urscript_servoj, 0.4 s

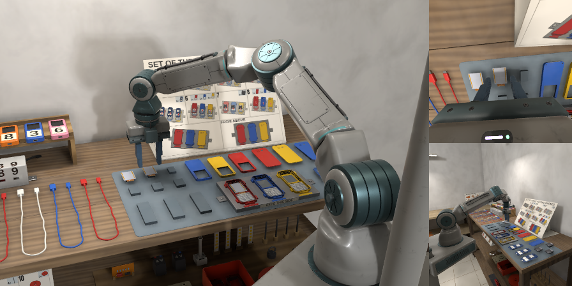R joints -147 -67 -121 72 -57 71 55, 695 -53 42, 0 -1 -100, -48 -88 1, 42. Torso joints 531. Base. Camera -242 778 716, 58 -68 -44, -76 -65 2
servoj([-2.5603, -1.1664, -2.1176, 1.2480, -0.9936, 1.2362, 0.9565])
rq_move(157)
set_torso([0.531])
set_base([0.000, 0.000, 0.0000])

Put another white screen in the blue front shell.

servoj([-2.5652, -1.1985, -2.1334, 1.2497, -1.0147, 1.2073, 0.9554])
set_base([0.000, 0.000, 0.0001])
